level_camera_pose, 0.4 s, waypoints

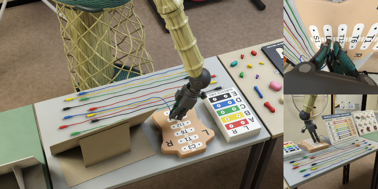R 116 1389 1132, -35 94 -1, -1 -1 -100, 11. Camera 1464, -2 74 67, 100 2 0
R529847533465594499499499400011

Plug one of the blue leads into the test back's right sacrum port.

R529850533465594499499499400000
